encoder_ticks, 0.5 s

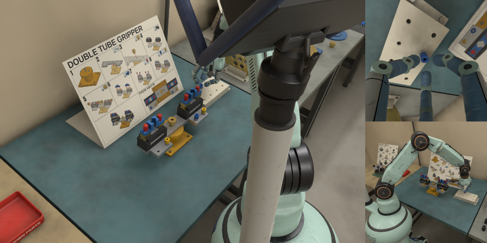R joints 46 36 93 25 39 -63, 421 -388 74, 23 1 -97, 97 -1 23, 24, tips 0 -20 147, 18 10 147, -17 10 147. Torso joints 273. Base. Camera -125 570 889, 39 -61 -69, -79 -60 8
2569,2457,3104,2336,2491,1330,24,0,-20,147,18,10,147,-17,10,147,273,0,0,2048

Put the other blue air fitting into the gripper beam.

2565,2476,3114,2350,2456,1319,24,0,-20,147,17,10,147,-17,10,147,273,0,0,2048
